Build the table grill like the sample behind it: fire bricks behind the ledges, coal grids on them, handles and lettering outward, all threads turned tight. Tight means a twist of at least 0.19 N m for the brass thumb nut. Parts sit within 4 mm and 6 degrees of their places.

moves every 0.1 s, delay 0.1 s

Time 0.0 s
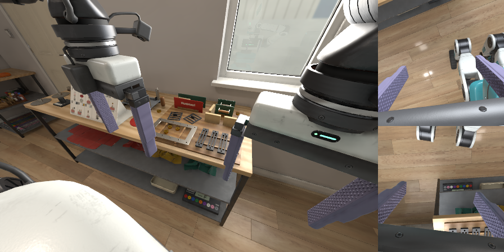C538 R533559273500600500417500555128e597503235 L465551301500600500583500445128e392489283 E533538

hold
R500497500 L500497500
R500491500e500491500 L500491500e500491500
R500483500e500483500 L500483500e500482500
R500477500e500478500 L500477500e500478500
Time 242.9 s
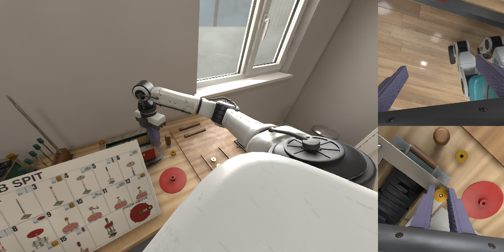C538 R460610356500600500584500446023e532560344 L421551199500600500562500578128e432490125 E448538

R500500500500501500511
hold
hold
hold
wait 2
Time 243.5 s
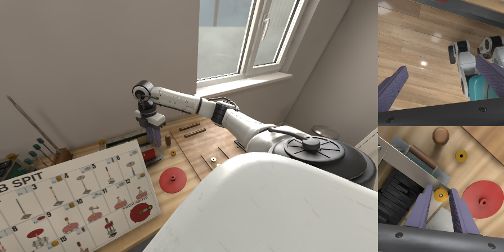C538 R460610356500600500584500445034e532560344 L421551199500600500562500578128e432490125 E448538

R500499500
R500495500
R500488500e500490503
R502476500500498500500e503480505
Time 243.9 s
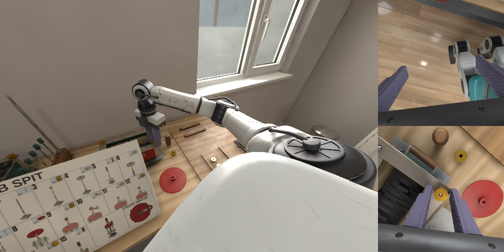C538 R460608356500600500583500445034e532559344 L421551199500600500562500578128e432489125 E448538

R507467500500495500500e507471507
R521469498500487500500e521470507
R536477496500479500500e537481504
R546484495499472500500e546490500
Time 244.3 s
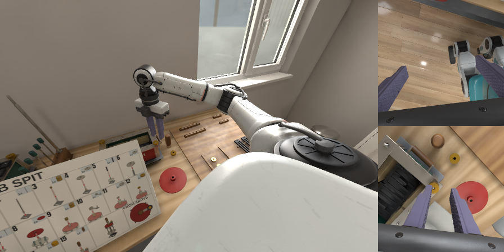C538 R466596355500600501590500457034e537549347 L421551199500600500562500578128e432490125 E448538

R551489495499468500500
R554491495500467499500
R554491494500467499500
R554491494499466499500
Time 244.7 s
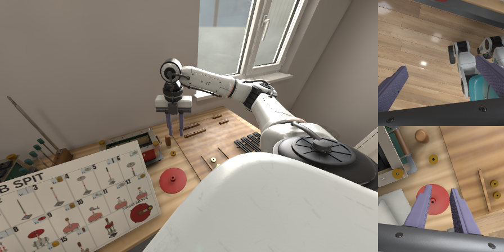C538 R489592352499600501600501504034e558545345 L421551199500600500562500578128e432490125 E448538

R554491495499466499500
R554490495499467499500
R554491494499467499500
R551494494500466500500e546484465
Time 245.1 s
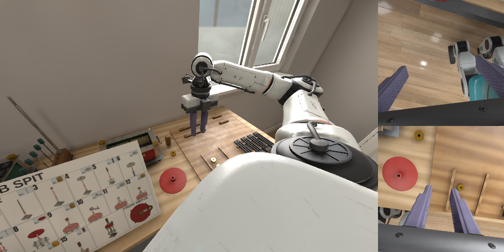C538 R512587350500600500585500552034e581538336 L421551199500600500562500578128e432490125 E448538

R547501493500466500500
R536517489500466499500
R526532486500466499500
R519543485499467499500
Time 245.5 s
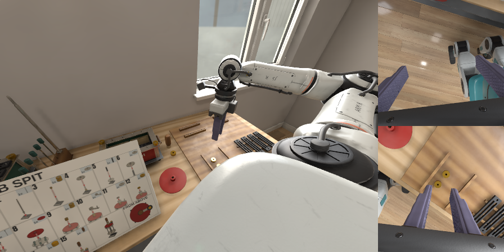C538 R532593345500600501543500590034e602529316 L421551199500600500562500578128e432490125 E448538

R515547485499469500500
R510548488500476500500
R506546492500485500500e499500501
R503544497500492500500e496504507
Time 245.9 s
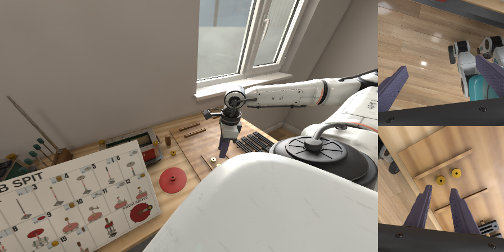C538 R536612340500600500510500600034e604526312 L421551199500600500562500578128e432490125 E448538

R501541500
R500532500
R500521500
R500511500
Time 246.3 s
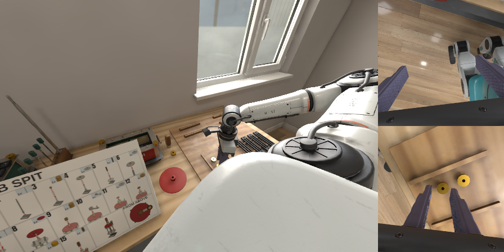C538 R537627339500600500505500600034e601528316 L421550199500600500562500578128e432489125 E448538

R500503500
hold
hold
hold
hold
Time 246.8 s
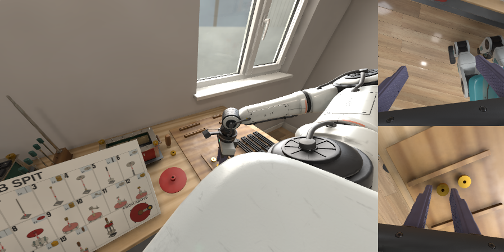C538 R537629339500600500506500600034e601528317 L421550199500600500562500578128e432489125 E448538

R500503501
R500507502
R501513502
R500516502
R500512501
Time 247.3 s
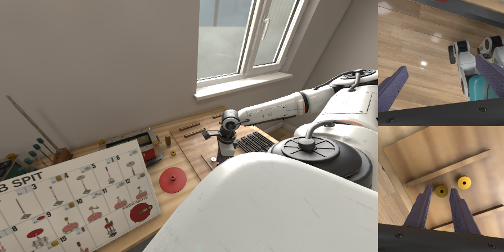C538 R537632340500600500506500600034e600529319 L421550199500600500562500578128e432489125 E448538

R500507500
hold
hold
R500500501500500500466
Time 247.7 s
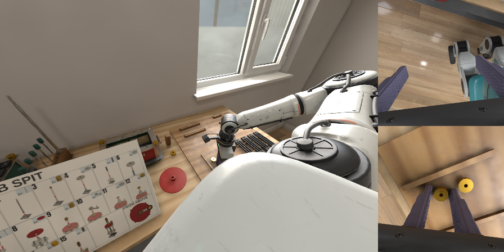C538 R537636340500600500506500600034e598530320 L421550199500600500562500578128e432489125 E448538

hold
hold
hold
hold
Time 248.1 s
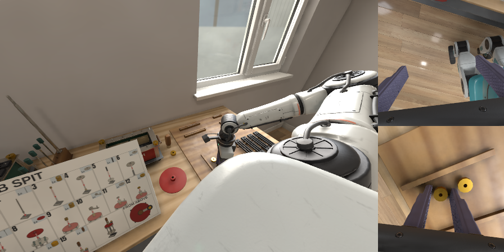C538 R537636340500600500506500600031e598530320 L421550199500600500562500578128e432489125 E448538

hold
hold
hold
R500495499
R500487499
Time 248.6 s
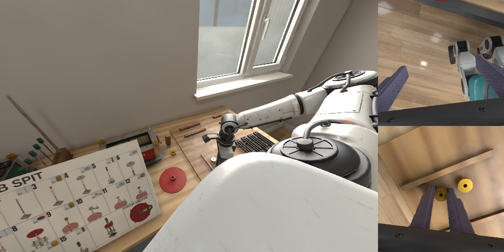C538 R537635340500600500506500600023e599530320 L421550199500600500562500578128e432489125 E448538

R500472499
R500459499
R499452501500499500500e513497483
R496452504500497500500
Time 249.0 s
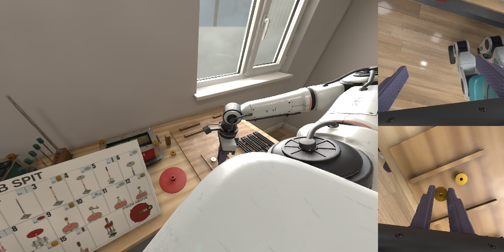C538 R537622340500600500505500600023e602527316 L421550199500600500562500578128e432489125 E448538

R485461511500488499500
R474474520500479499500
R464484529499472500500
R460490533500468500500
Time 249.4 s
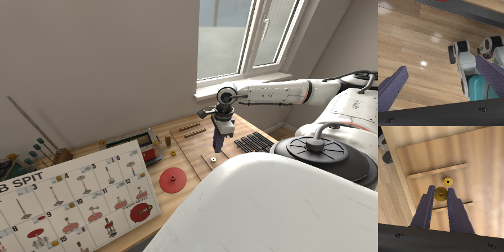C538 R529607347500600500483500598023e600530318 L421551199500600500562500578128e432490125 E448538

R458492534501466500500
R458493534501465500500
R458493534501465500500
R458492534501466500500
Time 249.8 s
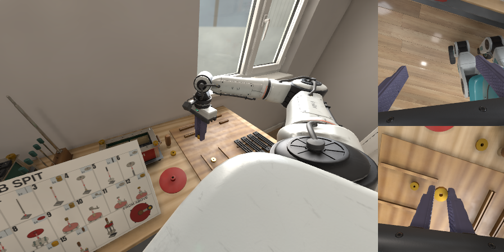C538 R511603362500600500436500577023e584538334 L421551199500600500562500578128e432490125 E448538

R458492534501466500500
R458492534501465500500e452506517
R458492535501466500500
R461492533501468501500
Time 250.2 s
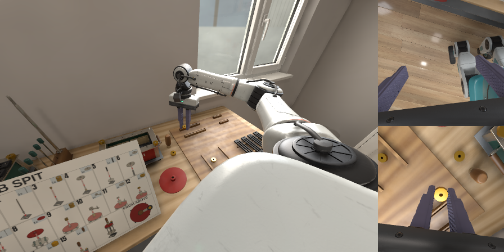C538 R490599378501600499404501528023e556544346 L421551199500600500562500578128e432490125 E448538

R469495526501474501500
R479496518502482500500
R490498510502491500500
hold
